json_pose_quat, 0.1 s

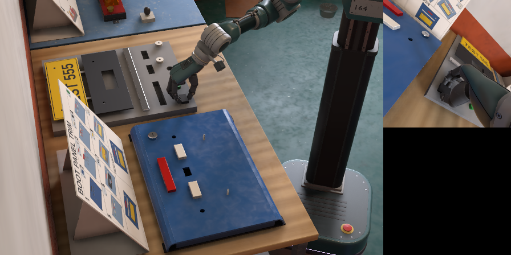R 211 -502 39, 1 0 -100, 51 -86 1, 20, tips 15 28 125, 23 62 126, 7 62 125, -10 40 60, -21 39 54. Base. Camera 1623 -112 1271, -71 -18 -68, -26 97 1
{"arm": {"position": [0.211, -0.502, 0.039], "rotation": [0.003, 0.965, 0.264, 0.002], "gripper": 0.020, "thumb": [0.015, 0.028, 0.125], "index": [0.023, 0.062, 0.126], "middle": [0.007, 0.062, 0.125], "ring": [-0.010, 0.040, 0.060], "little": [-0.021, 0.039, 0.054]}, "base": [0.000, 0.000, 0.000]}

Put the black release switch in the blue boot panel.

{"arm": {"position": [0.211, -0.501, 0.041], "rotation": [0.004, 0.965, 0.263, 0.002], "gripper": 0.005, "thumb": [0.015, 0.038, 0.122], "index": [0.023, 0.057, 0.124], "middle": [0.006, 0.057, 0.123], "ring": [-0.010, 0.040, 0.058], "little": [-0.021, 0.039, 0.053]}}
